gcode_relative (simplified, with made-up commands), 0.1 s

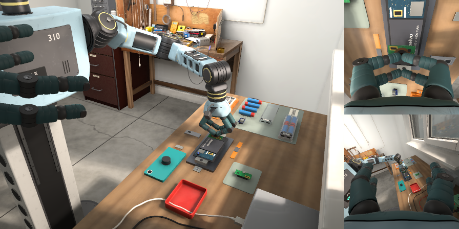R 454 -185 430, 14 98 -11, 94 -17 -28, 112, tips 19 -66 131, 19 66 131, -19 66 131, -19 -66 131. L 473 347 45, 12 1 -99, -99 -6 -12, 0, tips 19 7 109, 19 -8 110, -19 -6 109, -19 6 109. Base. Camera 740 -343 531, -48 73 -49, 83 55 1

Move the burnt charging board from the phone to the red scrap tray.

T2 G91 G1 X3.8 Y-26.8 Z-0.2 A0.0 B-2.9 C0.0 S0.5
